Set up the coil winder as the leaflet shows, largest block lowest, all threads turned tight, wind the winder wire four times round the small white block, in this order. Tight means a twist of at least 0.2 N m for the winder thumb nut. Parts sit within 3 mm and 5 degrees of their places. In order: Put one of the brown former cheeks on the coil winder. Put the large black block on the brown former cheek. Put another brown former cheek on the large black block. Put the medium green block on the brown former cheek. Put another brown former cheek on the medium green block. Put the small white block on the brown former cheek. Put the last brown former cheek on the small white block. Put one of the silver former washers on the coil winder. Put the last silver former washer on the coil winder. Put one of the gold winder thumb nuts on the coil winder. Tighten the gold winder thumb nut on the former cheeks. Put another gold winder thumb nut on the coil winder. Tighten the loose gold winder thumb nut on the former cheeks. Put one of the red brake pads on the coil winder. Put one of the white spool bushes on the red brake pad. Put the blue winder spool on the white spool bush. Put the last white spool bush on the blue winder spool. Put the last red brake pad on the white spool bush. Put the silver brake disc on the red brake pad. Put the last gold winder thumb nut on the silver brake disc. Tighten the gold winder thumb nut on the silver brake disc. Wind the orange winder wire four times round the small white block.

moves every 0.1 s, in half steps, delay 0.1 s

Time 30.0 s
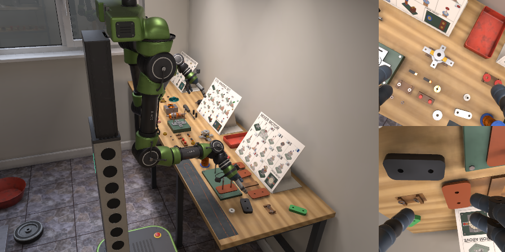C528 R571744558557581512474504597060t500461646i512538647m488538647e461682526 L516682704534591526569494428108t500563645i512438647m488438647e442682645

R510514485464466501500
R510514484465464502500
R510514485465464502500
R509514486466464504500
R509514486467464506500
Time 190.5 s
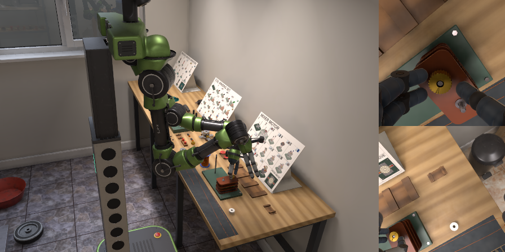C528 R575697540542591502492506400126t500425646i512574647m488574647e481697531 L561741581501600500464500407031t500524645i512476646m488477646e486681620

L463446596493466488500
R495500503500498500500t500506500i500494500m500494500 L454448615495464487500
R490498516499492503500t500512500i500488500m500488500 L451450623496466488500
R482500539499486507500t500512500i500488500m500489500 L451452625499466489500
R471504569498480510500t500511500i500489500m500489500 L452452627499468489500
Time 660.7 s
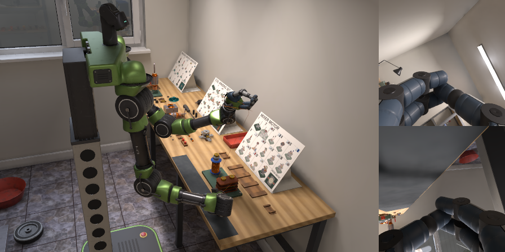C528 R518758555435546561427488432000t500501642i512502645m488502645e460719531 L567624551551456426439421505000t500500643i512498645m488498645e473694617

R452492555506516495500 L469470548
R464496564508516494500 L467468549
R473500569507516492500 L466468552
R479502572507514492500 L465470554
R483502575507512492500 L461476559
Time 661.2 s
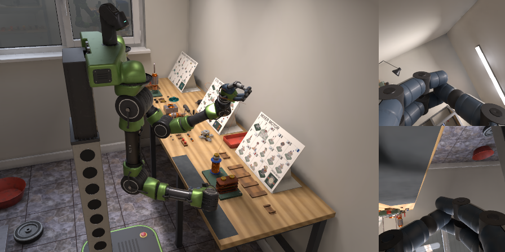C528 R510757566444546569421494440000t500501642i512502645m488502645e445720535 L562618561551456426439421505000t500500643i512498645m488498645e471697621

R485502575507508492500 L459482564
R484502574505504493500 L459488569
R487502566506502495500 L461492563
R488502554504500495500 L467496553
R491500534 L476498535
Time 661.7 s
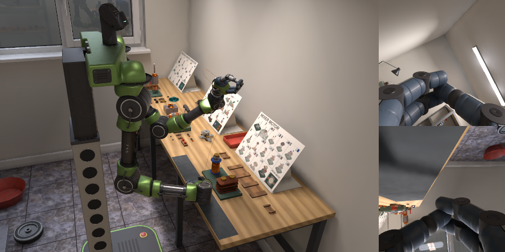C528 R508758581449546573418500442000t500501642i512502645m488502645e437719534 L554615573551456426439421505000t500500643i512498645m488498645e467702627

hold
hold
L496498502
R498500501
hold
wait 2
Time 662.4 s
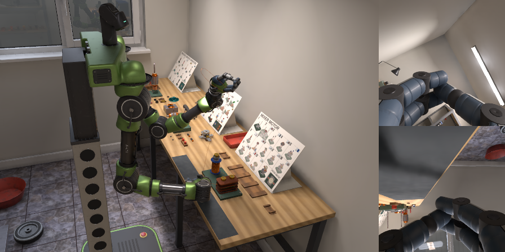C528 R507758584449545573418501442000t500501642i512502645m488502645e436719534 L553615577551456426439421505000t500500643i512498645m488498645e465703629

hold
hold
R498498501
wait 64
R497498504
R499498519502500499500 L488498507
R499496537503500496500 L480496513
R499494562504502495500 L469496523
R500492577504502495500 L460496532
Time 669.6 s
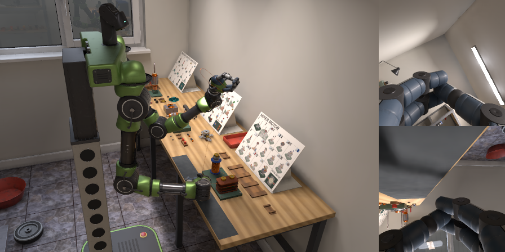C528 R507758587449545573418502442000t500501642i512502645m488502645e436719533 L551615578551456426439421505000t500500643i512498645m488498645e464704629

R499492589506502495500 L458498540
R501492592506502495500 L457502547
R504494593506502495500 L460508562
R508494593508502494500t500510495i500489495m500490495 L465516575498500501500
R510496587510502493500t500504499i500494498m500495498 L471520596494496501500
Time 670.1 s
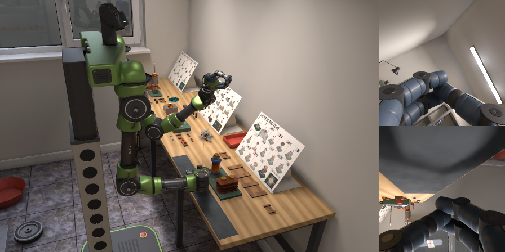C528 R508756605451544575418507443000t500501642i512502645m488502645e438719531 L544616587551456426439421505000t500500643i512498645m488498645e459707633

R512496579512504493500t500497501i500499500m500500501 L480522612488492504500
R513490563515504494500t500495502i500501500m500502501 L486516625484490504500
R512484548515502494500i500501500 L492508631484490504500
R511476530514502497500 L495498632483492502500
R512470519512500498500t500498500i500500499m500500499 L497488632482492500500
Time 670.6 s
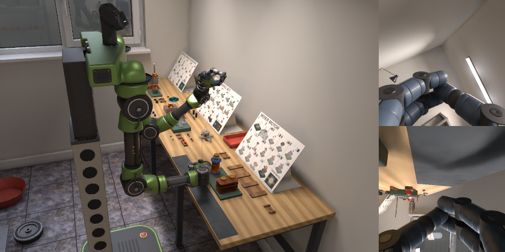C528 R511755619454539580418515445000t500498643i512504647m488504647e444720531 L541619610556452433441420508000t500500643i512498645m488498645e451711640

R511462508513500500500 L501480631482490500500
R512456501513500500500 L503472630482490500500
R512446496513502500500t500498501 L502466628484490499500
R511438494514502497500 L502464625484492499500
R510426493516502496500 L503464618484492499500
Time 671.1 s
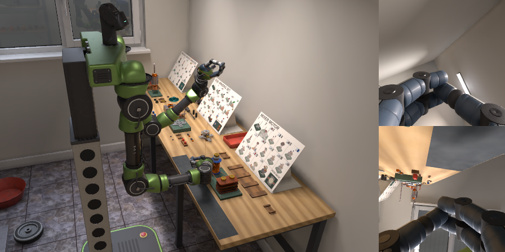C528 R514746620455532583418521447000t500498642i512504646m488504646e445720532 L542615637560445442441421514000t500500643i512498645m488498645e451711648

R511418492518502495500 L505464604484492499500
R515414485519504497500m500501500 L509466581485490501500
R519414476519504497500 L514470561485492501500
R524420465519506497500 L518474538488494499500
R530426455516506496500t500497501 L520476526492496497500
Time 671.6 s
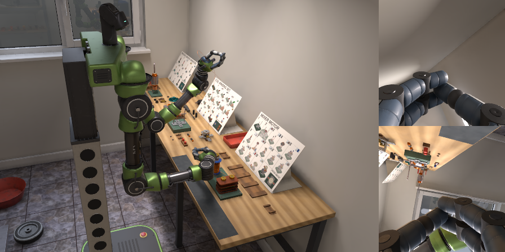C528 R517730617457522588417529452000t500498642i512504646m488504646e445720532 L544608656563439451440422519000t500500643i512498645m488498645e455708654

R542436451514506497500 L523480517
R552444452513506495500i500501500 L522480511496498497500
R566458470510506497500t500501499i500497499m500497499 L518484509
R574470490t500510495i500491496m500491496 L512486505
R570484508t500517490i500484492m500485492 L503490505
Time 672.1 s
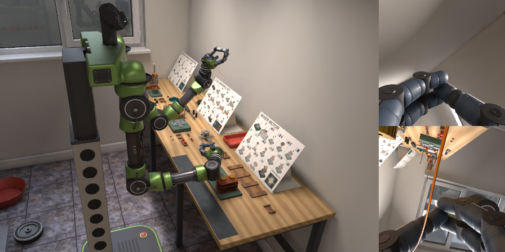C528 R527718609462515591416535459000t500498642i512504646m488504646e448720533 L549604659563437454439424521000t500500643i512498645m488498645e460705656

R560492516502500499500m500485492 L497494504
R537498514t500515492
hold
Ri500486493
Rt500512493i500488494m500488494
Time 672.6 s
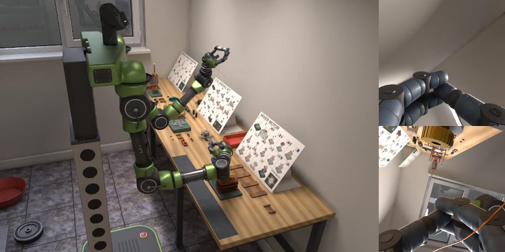C528 R537717611462514591416536459000t500501641i512502645m488502645e459719536 L549603660563437455439424521000t500500643i512498645m488498645e461704656

Rt500506497i500493497m500493497
Rt500500501i500498499m500498499 L497498499
Rt500495502i500502501m500502501
hold
R499500498t500496501 L496498497
Rm500501500
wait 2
Ri500501500
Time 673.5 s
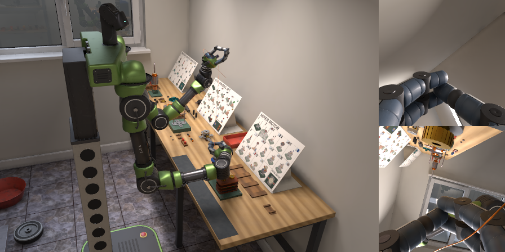C528 R537717611462514591416536459000t500498642i512504646m488504646e459719536 L549603659563437455439424521000t500500643i512498645m488498645e460704656

Rt500497501 L497498499
R500498500 L500496496502500499500
R512500510498500501500 L509490482
R528502524496500500500 L520482465506498499500
R546506539492498502500 L534474444509496500500
R559512553489498501500t500505498i500495498m500495498 L542472426512496501500
R563522560486498503500t500513493i500488494m500488494 L542480412513498500500
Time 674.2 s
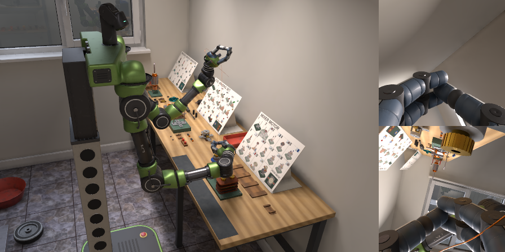C528 R542718615461516591416534458000t500498642i512504646m488504646e463719537 L553601654563438453438424518000t500500643i512498645m488498645e463703655

R561532561484498504500t500516491i500485492m500485492 L536488404514500497500
R556542559481498503500i500485492 L528502399518504495500
R550552557481498503500t500514492 L523512398520508494500
R548560554480498504500m500486493 L519524395521510493500
R546566548478498505500 L518534391522512495500
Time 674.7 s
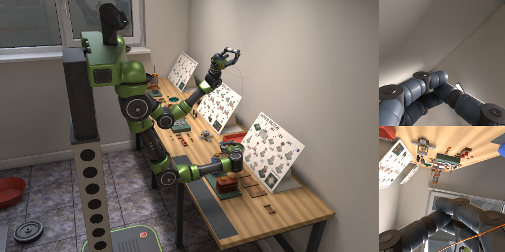C528 R554726627459525588416527453000t500501641i512501645m488502645e479715543 L560600634561442446436424510000t500500643i512498645m488498645e470699650

R546570539473498505500 L517542387523514497500
R544572531471498506500t500515492i500485492 L516550383522516500500
R542576523471498506500 L514562384522516502500
R540578520471498506500 L509574389520514503500
R538580516478500505500 L504586396515512503500
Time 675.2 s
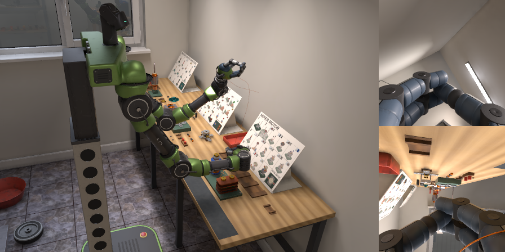C528 R564741634455537581416514447000t500502641i512501645m488502645e492708549 L564610611554450432436423505000t500500643i512498645m488498645e472698643

R538578512484504504500 L502592400509510504500
R542570498488508504500m500485492 L500588401505508504500
R549558481492510502500 L502576400503506505500
R556534460495510498500 L504546405502504504500
R557514441497510495500 L509520409
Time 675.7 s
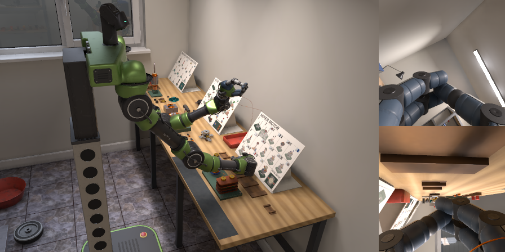C528 R573756634456543579414506449000t500502641i512501645m488502645e506698555 L565628590551455427439421505000t500500643i512498645m488498645e468701635

R558500429497512490500 L516500410
R555496424497512486500 L519492407
R551496421498514483500 L522494400
R546494419500514482500 L520498397
R540488418507514487500 L516502406
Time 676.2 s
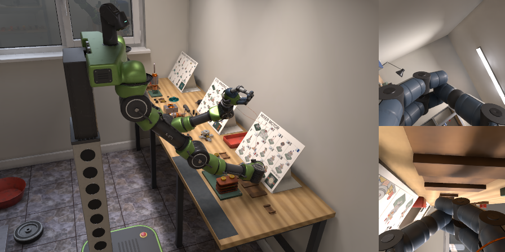C528 R585757620466548581411512456000t500502641i512501645m488502645e512694550 L569629571551456426439421505000t500500643i512498645m488498645e471699627

R535476416511512492500 L510504420
R527468414517508498500 L504502439
R518462414519506501500 L502502452
R511462413521504505500 L501502463
R504462412522504507500 L500500470
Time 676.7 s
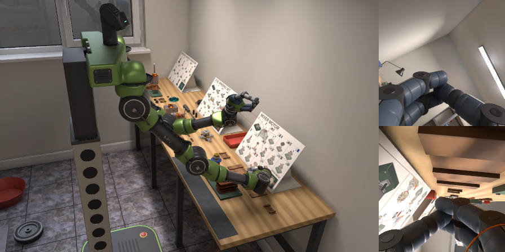C528 R592753603474541587409519464000t500502641i512501645m488502645e512696541 L571630556551456426439421505000t500500643i512498645m488498645e474695620

R493466409519502506500 L500502479
R482470410516502505500 L499502485
R473476410514502506500 L496506488
R465480412512500505500 L494508492
R459484413509500504500 L491512496
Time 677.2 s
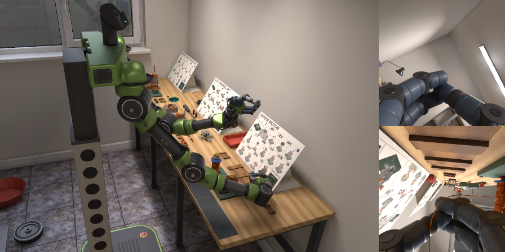C528 R590747584475529592407519469000t500502641i512501645m488502645e509699532 L572630552551456426439421505000t500500643i512498645m488498645e474693617

R454486416508500503500 L491514500
R448488419506500503500 L491510500
R439488423508500503500 L493502499
R430488435512500505500 L492490497
R422488446514500506500 L493478495
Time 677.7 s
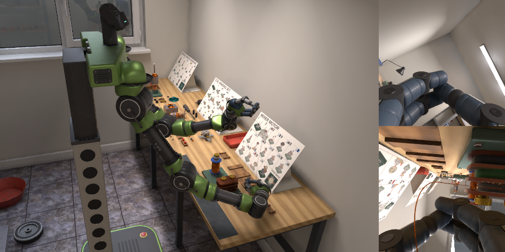C528 R581744568475524594407519470000t500502641i512501645m488502645e499705525 L571633551551456426439421505000t500500643i512498645m488498645e473694617

R424488463515498508500 L492474493
R435488475513498507500 L492476493
R455490487 L493484495
hold
hold
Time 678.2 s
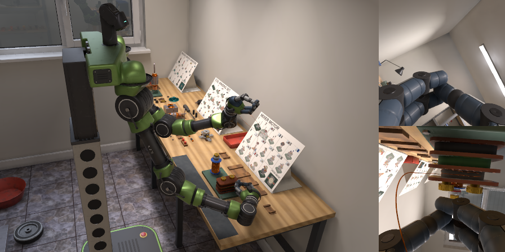C528 R568742561474515595406517471000t500502641i512501645m488502645e486712524 L570629549551456426439421505000t500500643i512498645m488498645e474694616

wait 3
L495498503
hold
L496498505
R497498504
hold
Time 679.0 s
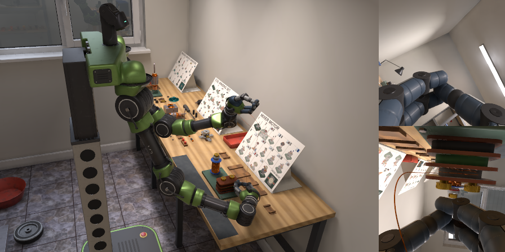C528 R568742561473514595406517471000t500502641i512501645m488502645e486712524 L570629549551456426439421505000t500500643i512498645m488498645e474694616

hold
hold
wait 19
R496498497 L496478500
R493498495 L495458498
R492500493 L495440494
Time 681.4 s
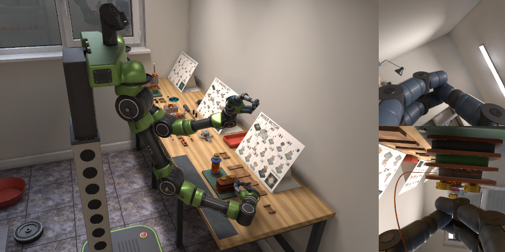C528 R568742561473514595406517471000t500502641i512501645m488502645e486712524 L570627550551456426439421505000t500500643i512498645m488498645e474694616

R491500491 L496440493
L495454494
L496474497
hold
hold
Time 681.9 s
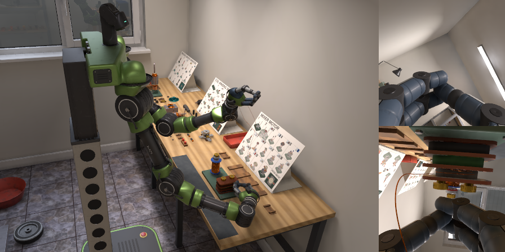C528 R567742560473514595406517471000t500502641i512501645m488502645e485712524 L570619548551456426439421505000t500500643i512498645m488498645e476691615

R496498502
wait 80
R499500494 L496496500
R501502488 L497492499
R502504478 L498488496
R501504472 L499486494
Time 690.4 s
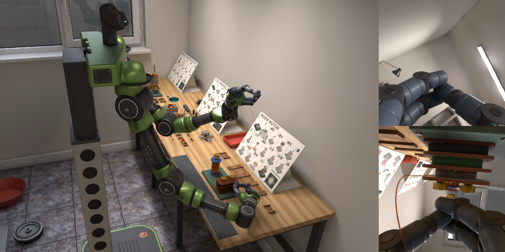C528 R567743558473514595406517471000t500502641i512501645m488502645e485712523 L570618548551456426439421505000t500500643i512498645m488498645e476691615

R501504472 L499486494
R499502476 L499486494
R499500485500500500500
hold
hold
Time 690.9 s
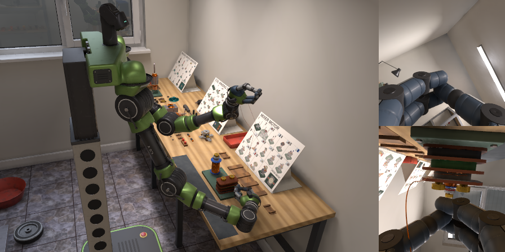C528 R567744554473514595406517471000t500502641i512501645m488502645e487711521 L570616547551456426439421505000t500500643i512498645m488498645e478689614

hold
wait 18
R489494510493496499500 L496500500
R480492522487490500500 L495500498
R464488530478482500500 L495502496
R450486533471478501500 L495504494
